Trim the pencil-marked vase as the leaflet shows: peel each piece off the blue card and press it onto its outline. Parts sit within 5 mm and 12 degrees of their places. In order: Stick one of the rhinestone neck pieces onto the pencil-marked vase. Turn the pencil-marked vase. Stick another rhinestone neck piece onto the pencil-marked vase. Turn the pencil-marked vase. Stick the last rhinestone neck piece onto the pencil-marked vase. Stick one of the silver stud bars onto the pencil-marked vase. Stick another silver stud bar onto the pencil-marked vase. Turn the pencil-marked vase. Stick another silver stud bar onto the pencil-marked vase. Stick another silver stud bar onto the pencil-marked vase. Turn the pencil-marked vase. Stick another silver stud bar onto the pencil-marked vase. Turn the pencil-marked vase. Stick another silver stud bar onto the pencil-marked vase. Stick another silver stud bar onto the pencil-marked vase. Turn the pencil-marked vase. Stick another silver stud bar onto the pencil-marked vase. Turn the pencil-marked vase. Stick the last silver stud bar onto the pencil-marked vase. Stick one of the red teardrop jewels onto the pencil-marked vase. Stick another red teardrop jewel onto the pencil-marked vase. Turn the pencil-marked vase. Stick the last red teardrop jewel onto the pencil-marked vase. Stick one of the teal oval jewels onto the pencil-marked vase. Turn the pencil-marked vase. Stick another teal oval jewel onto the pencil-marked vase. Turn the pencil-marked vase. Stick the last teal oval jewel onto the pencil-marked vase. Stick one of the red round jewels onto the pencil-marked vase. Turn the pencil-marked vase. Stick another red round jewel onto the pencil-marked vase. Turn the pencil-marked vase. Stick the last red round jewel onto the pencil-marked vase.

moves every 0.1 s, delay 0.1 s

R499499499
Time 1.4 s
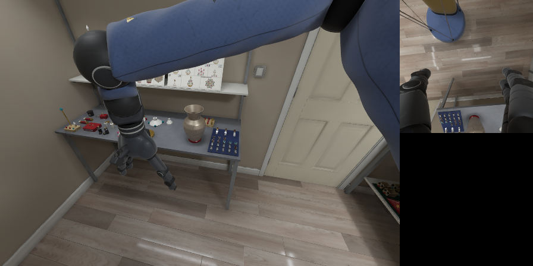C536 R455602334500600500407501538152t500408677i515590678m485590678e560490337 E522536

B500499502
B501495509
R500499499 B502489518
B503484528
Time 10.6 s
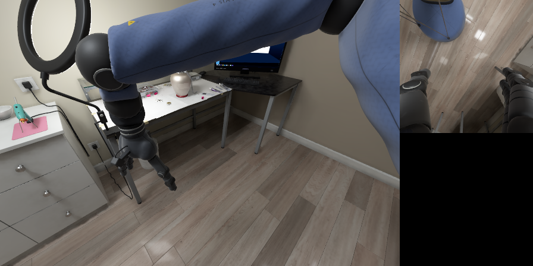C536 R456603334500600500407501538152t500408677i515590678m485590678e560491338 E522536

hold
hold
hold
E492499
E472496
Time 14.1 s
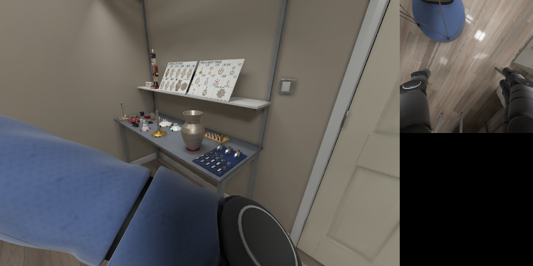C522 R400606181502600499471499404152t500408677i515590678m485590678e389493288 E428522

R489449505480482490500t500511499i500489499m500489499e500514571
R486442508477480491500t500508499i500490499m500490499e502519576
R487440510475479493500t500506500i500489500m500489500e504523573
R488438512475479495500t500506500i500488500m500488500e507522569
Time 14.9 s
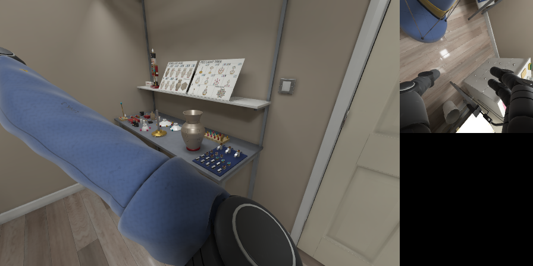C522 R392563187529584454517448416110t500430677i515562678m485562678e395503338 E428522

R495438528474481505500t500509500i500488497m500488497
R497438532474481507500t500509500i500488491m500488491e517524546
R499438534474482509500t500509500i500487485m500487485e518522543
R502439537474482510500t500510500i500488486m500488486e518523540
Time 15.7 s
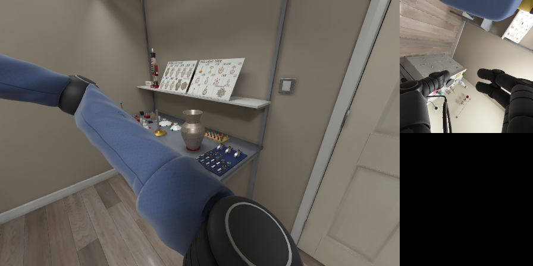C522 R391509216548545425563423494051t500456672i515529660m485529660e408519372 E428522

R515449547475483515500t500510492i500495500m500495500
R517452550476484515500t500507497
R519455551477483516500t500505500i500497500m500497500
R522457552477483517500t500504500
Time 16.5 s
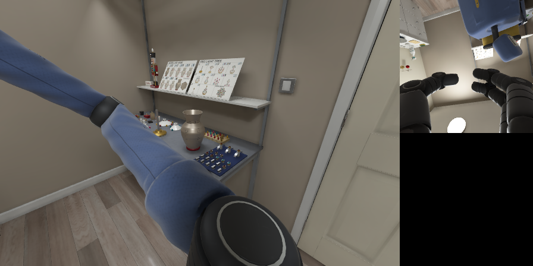C522 R406471258567523429575478563025t500474658i515521660m485521660e416537387 E428522

R529473555478483519500t500504499i500497499m500497499
R529477556478483519500t500501500i500501500m500501500
R529480557479482518500
R529484558479483518500
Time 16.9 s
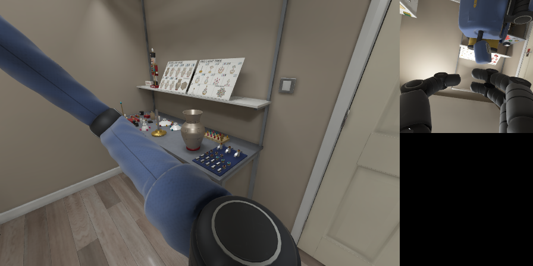C523 R418460281575522438559520578019t500478658i515519659m485519659e413547386 E428522

R526489555479484517500
R517494536486489511500
R506498513
hold
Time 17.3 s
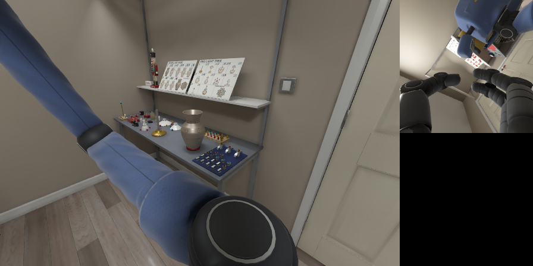C523 R428456303580525446537552577022t500477658i515521660m485521660e406558379 E428522

hold
hold
hold
R502498498
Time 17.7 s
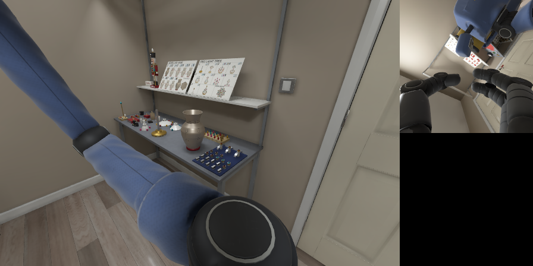C522 R428456303581525447535552578022t500477658i515521660m485521660e404559377 E428522

R503497496
hold
hold
R501499499500500501500
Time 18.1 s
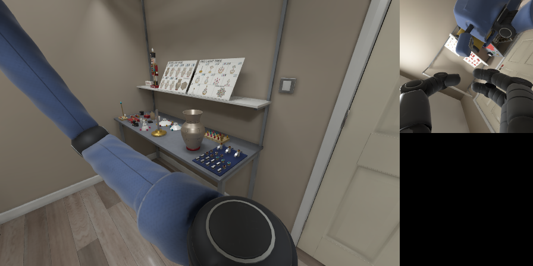C523 R428455303581525447535552578022t500477658i515521660m485521660e403558376 E428522

hold
R504499506497498502500
R512499528489494508500
R519500551481490514500e478526472
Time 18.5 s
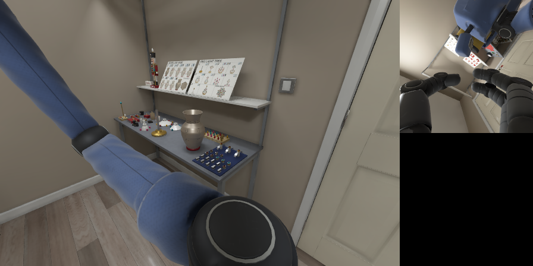C523 R429455304582525448533554578022t500477658i515521660m485521660e403559376 E428522

R522504563476488517500e473527462
R521509565474488516500e471528456
R520514564473488514500
R518520564472488512500
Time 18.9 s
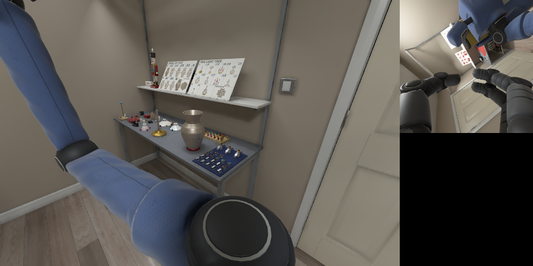C522 R437458328583527451509580559022t500477658i515521660m485521660e395568364 E428522

R516523563471487510500
R516526561471487509500
R516528559471487508500
R518529558471486506500
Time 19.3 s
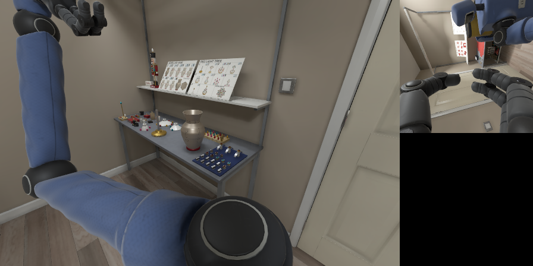C523 R444466355586520453489597521022t500477658i515521660m485521660e385576345 E428522

R519529556471485506500
R521528553471484506500
R524527552472483506500
R526527552472482506500
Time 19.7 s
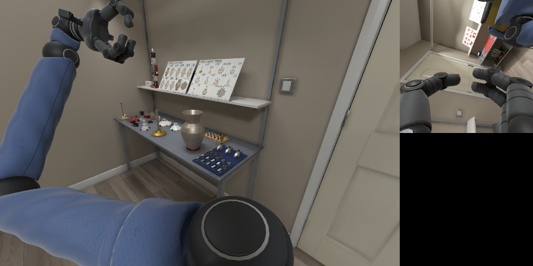C523 R452478379592509462481595477022t500477658i515521660m485521660e377573323 E428522

R528526551473481507500
R531525551473481508500
R534523550474481509500
R537524550474480510500
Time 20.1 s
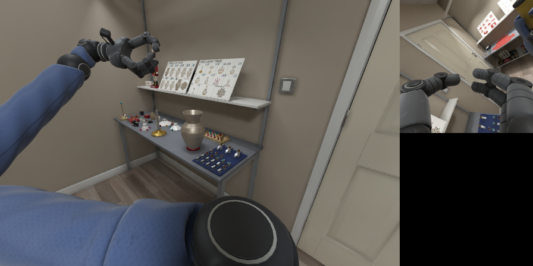C522 R462488399597506478482579442022t500477658i515521660m485521660e373556307 E428522

R539524549475480511500
R542524548475480511500
R544525547476479512500
R546527545477478513500
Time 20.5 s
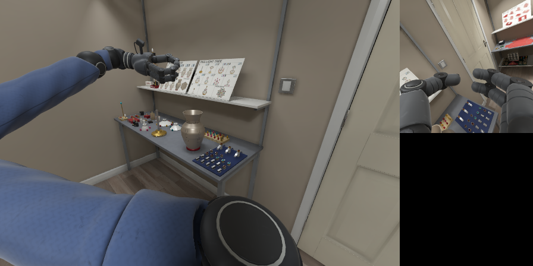C522 R479500423599516501494546412022t500477658i515521660m485521660e375534305 E428522

R547528542478478514500
R547530541479477514500
R547534540480476514500e529443526
R546537537481476515500
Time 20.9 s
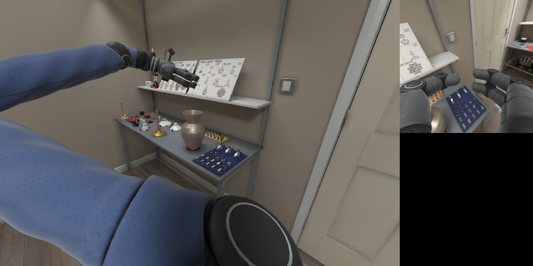C522 R497513442591537520515516402022t500477658i515521660m485521660e383512313 E428522

R545540534483475516500
R544543532485474516500
R542546530487472516500e550446540
R538546526490473516500e554448541
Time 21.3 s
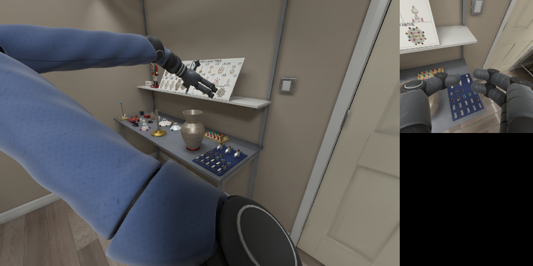C523 R515531458571560535546498411022t500477658i515521660m485521660e397490326 E428522

R529538519494478514500e549459535
R519528511497485510500e537473527
R508513504499492505500
R503502500
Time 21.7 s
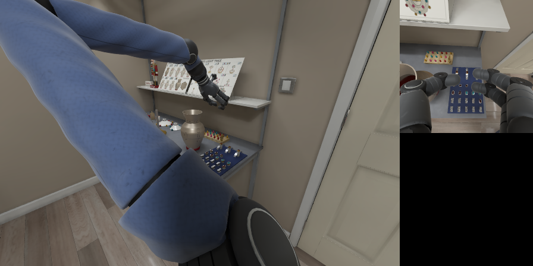C523 R525548467547576545570499429022t500477658i515521660m485521660e415474339 E428522

hold
hold
hold
R503503500498494500500t500502500i500499500m500499500
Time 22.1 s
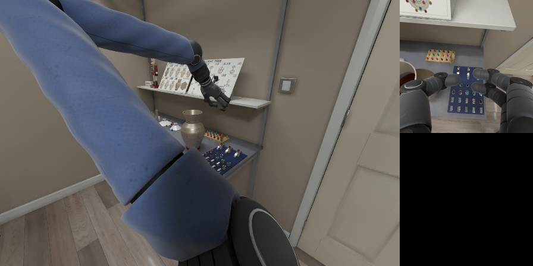C523 R526549468545576546572500431022t500477658i515521660m485521660e417472340 E428522

R503508501497487499500t500501500
R505514503495480499500t500504499i500497499m500497499
R505519505493476499500t500501500i500499500m500499500
R507522507493473498500t500503499i500498499m500498499e529489526
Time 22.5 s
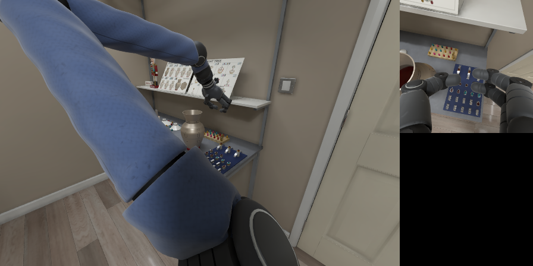C523 R527553469538578550582496444019t500479658i515520659m485520659e420471343 E428522

R507523507493473498500t500499500i500500501m500500501e532490528
R506524508493473498500t500502500i500498500m500498500e535492531
R506526509493473498500t500499501i500500501m500500501e537495535
R507528511493473498500e539498538
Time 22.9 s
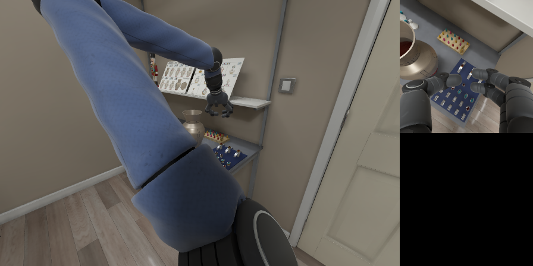C523 R528563472521583552597488479016t500480658i515519660m485519660e432467353 E428522

R507529512492473498500e541502540
R507531513492473498500i500501500m500501500
R507531515493473498500
R507533516493473498500
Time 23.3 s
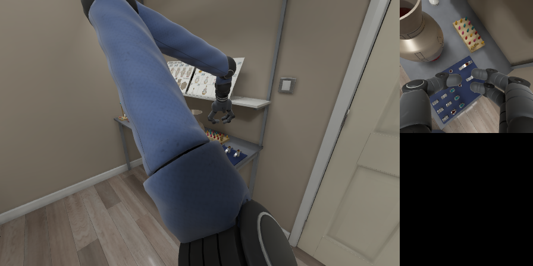C523 R530576478505588547597485519017t500479658i515519660m485519660e447467368 E428522

R507535517493473498500
R507537519493473498500e542523544
R507537521493473498500e541527543
R506539522493473497500e539532543
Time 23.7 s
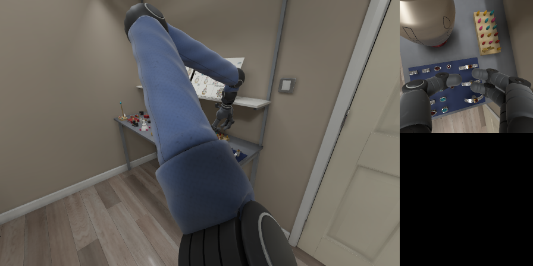C523 R532592485492593536581485556018t500479658i515520660m485520660e462474385 E428522

R505539522493474497500
R503534519494479498500
R503525514496484498500
R501512507498491499500
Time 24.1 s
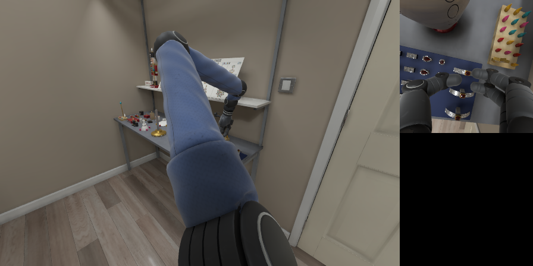C523 R534609494485597521555490583018t500479658i515520660m485520660e475487399 E428522

hold
hold
hold
hold
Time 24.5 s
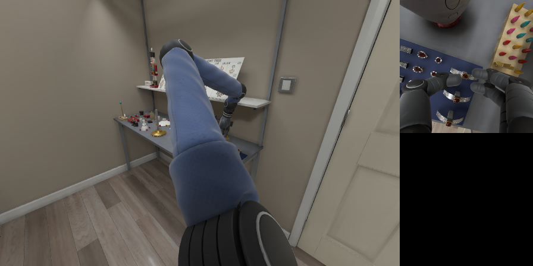C523 R534612496484597518548492587018t500479658i515520660m485520660e477490402 E428522

hold
R500499500
R499499500
hold
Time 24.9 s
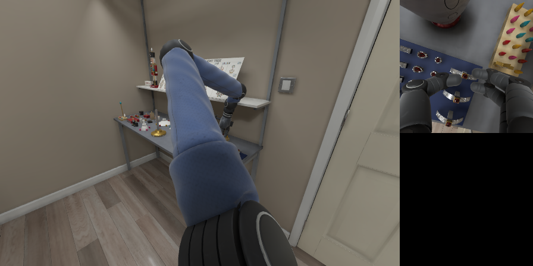C523 R534612496484597518549491587018t500479658i515520660m485520660e477490402 E428522

R500498499
hold
hold
R500508498
R500517498
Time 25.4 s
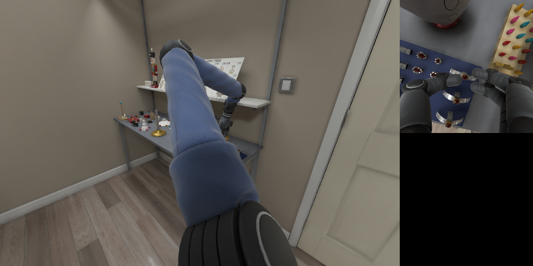C523 R534612496484597518549491587018t500479658i515520660m485520660e477491403 E428522

R500519498
R501514499
R501507498
R501503498
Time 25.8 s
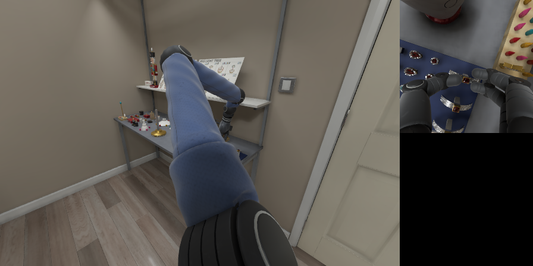C523 R533620496484597518549492587018t500479658i515520660m485520660e476494404 E428522

hold
R500499499
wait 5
R501498498
hold
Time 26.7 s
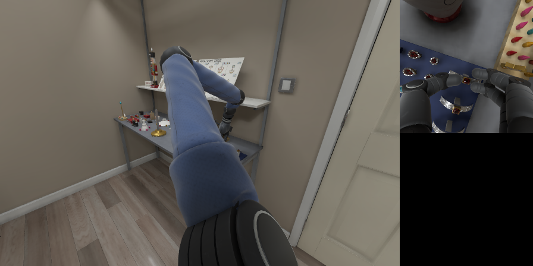C523 R533621496484597518549491587018t500479658i515520660m485520660e476495405 E428522

hold
hold
R500498499t500505500i500495500m500495500
hold
Ri500495500m500495500
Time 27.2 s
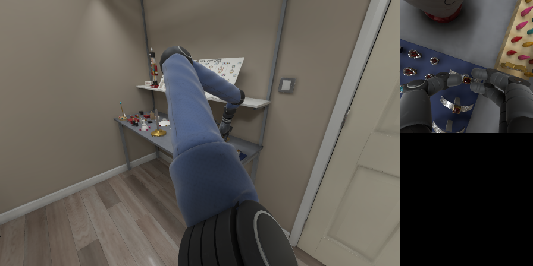C523 R533621496484597518549491587013t500482658i515517660m485517660e476495405 E428522

Rt500503500i500495500m500499500
Rt500503500i500495500m500500499
Rt500498500i500495500
Rt500498500i500495500
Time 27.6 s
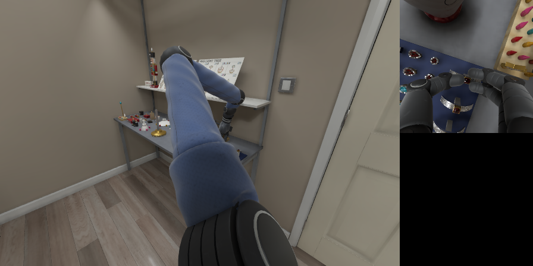C523 R533621496484597518549491587006t500485659i515511660m485517660e476495405 E428522

Rt500500499i500500499m500499500
Rt500504499i500500499m500498500
Rt500503500i500498500m500497500
Rt500500501i500500501m500499500
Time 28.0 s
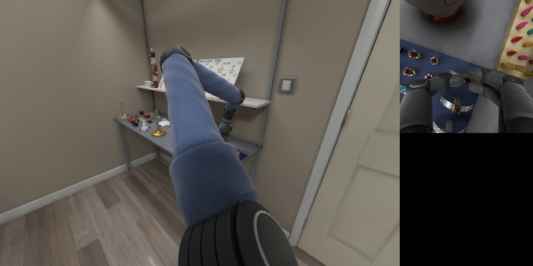C523 R533621496484597518549491587005t500485658i515509659m485516660e476495405 E428522

Rt500501499i500499500m500498499
Rt500503498i500499499m500497498
hold
R500495499t500504498i500498499m500496498e505501502
R500491499500500499500e503499500
R500485499m500495498
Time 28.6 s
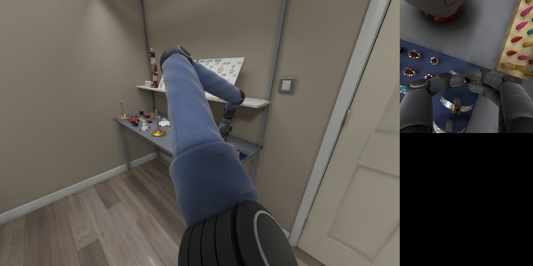C523 R533620496484597518549491587004t500485658i515507659m485517660e476495405 E428522

R500479498
R499475495504504499500
R497475488510510498500
R492474482515516496500
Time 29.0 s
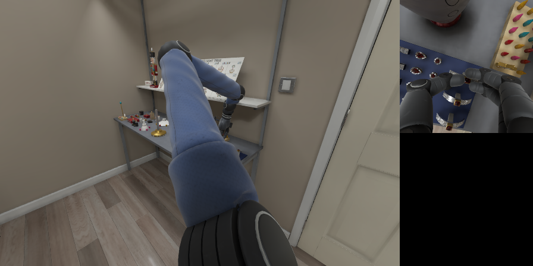C523 R533614496485597519549491587003t500486658i515507659m485517661e474490401 E428522

R490473477518519495500e441485464
R487472476520519495500
R485472475521518495500
R481472474521517494500
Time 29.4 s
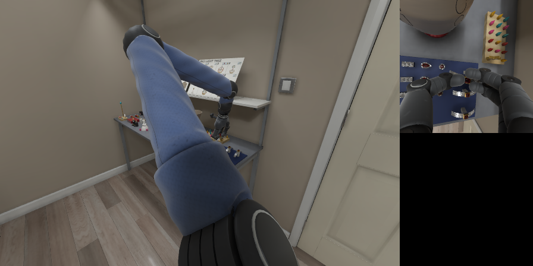C523 R530603488499589545568467566003t500486658i515506659m485517661e451483386 E428522

R478472474522517494500
R475472475523516494500e421529445
R473474476523515495500e422541443
R471476477523513495500e423555442
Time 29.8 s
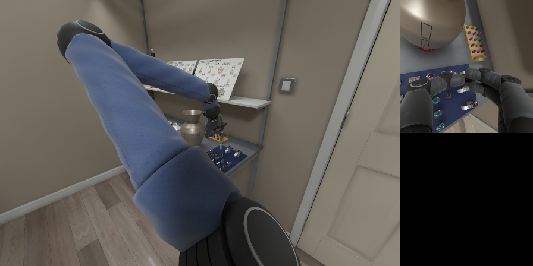C523 R522591479519570569577446534003t500486658i515506659m485517661e420488364 E428522

R470478479523512495500e426567441
R468480482523511496500e436569441
R468483486522509497500e445577446
R468486490522508497500e452585449
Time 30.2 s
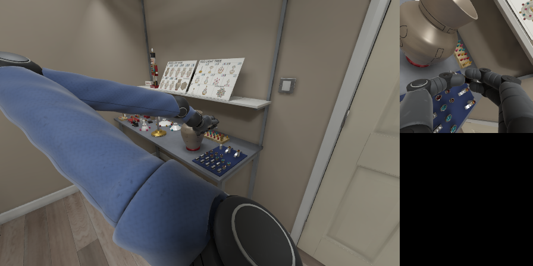C523 R512582472533548581577436506003t500486658i515506659m485517661e392509339 E428522

R467489495523507498500
R465492499523506500500
R464495505524505501500
R463498513526504502500
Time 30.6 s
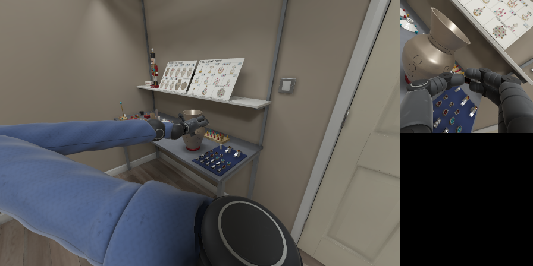C522 R497575469544517588575438475003t500486658i515506659m485517661e377541320 E428522

R462505524527503504500
R462511533527502506500e505575506
R469515534523501507500e509556516
R479513530517500506500e509540519
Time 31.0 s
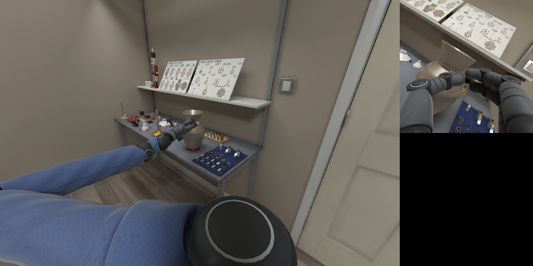C522 R481575477548488587576456452003t500486658i515506659m485517661e374574314 E428522

R490507518510499503500e507525515
R497501506504499501500e504512508
hold
hold
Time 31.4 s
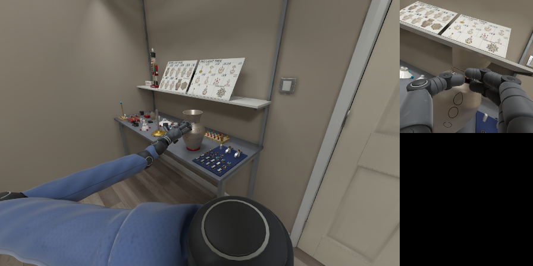C523 R475579485549478584578469446003t500486658i515506659m485517661e377583319 E428522

hold
hold
hold
R501498500
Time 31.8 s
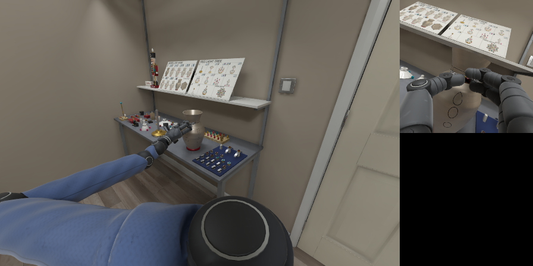C523 R475579486548478585579469447003t500486658i515506659m485517661e377584319 E428522

hold
hold
hold
R504498505501501500500
R507497512
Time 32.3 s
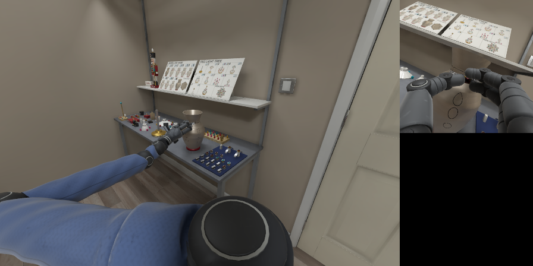C523 R475579486548478585579469447003t500486658i515506659m485517661e377584320 E428522

R508498513t500503499m500494497
R507498509
R505498505
R503498504
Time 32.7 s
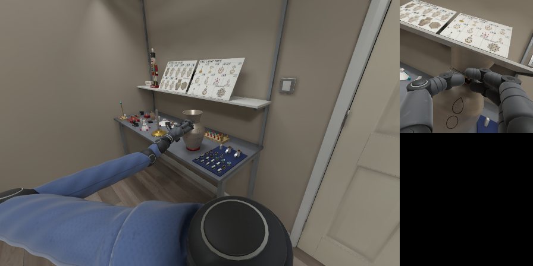C523 R478579491549477584578469446003t500486659i515506659m485517661e378585325 E428522

R502499502
R502499501
hold
hold
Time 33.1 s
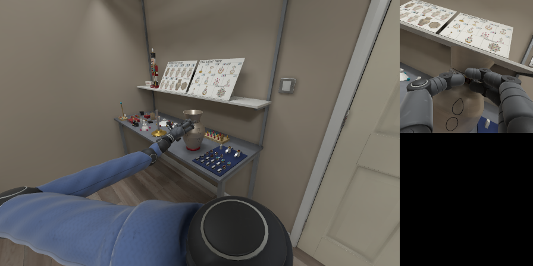C522 R479579492549477584578469446003t500486659i515506659m485517661e379586326 E428522

hold
Rt500502499m500497499
R502499500t500500501m500499500
Rt500498500i500502500m500502500
Rt500497500i500503500m500503500
Rt500495499i500505500m500505500
Rt500493500i500512501m500508501
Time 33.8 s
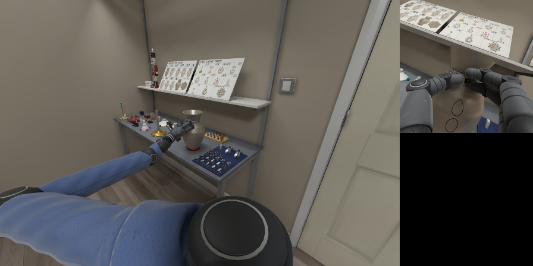C523 R479579492549477584578469446006t500484659i515508659m485518660e379586327 E428522

Rt500494500i500511501m500505500
Rt500497500m500500499
Ri500504501
hold
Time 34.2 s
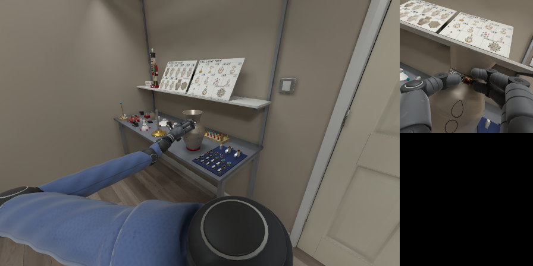C523 R479579492549477584578469446021t500478659i515518659m485524661e379586327 E428522

hold
Rm500499500
R501497500500501498500
R502495503500502494500e504510507
R502494504501504492500e505513508
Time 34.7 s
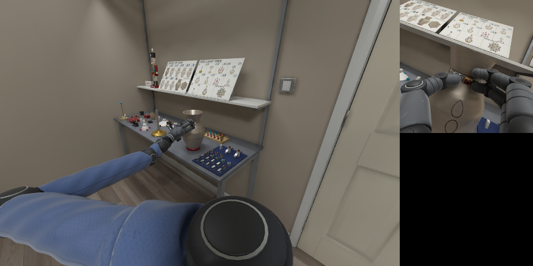C523 R479579492549476584578468446021t500477658i515521660m485521660e379586327 E428522

R501495504501504495500e504510507
Re502504504
R503497498499496501500
R504497497499496501500
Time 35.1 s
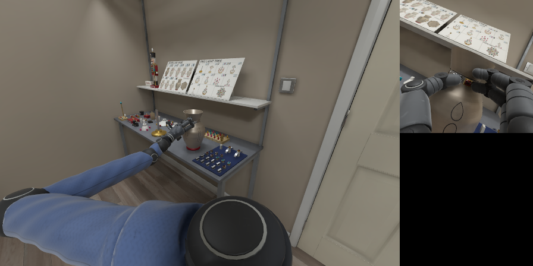C523 R479577494551472581573463442020t500478658i515521660m485521660e380589329 E428522

R501498500501502500500m500500501
hold
R501498499499498500500
Rt500499501
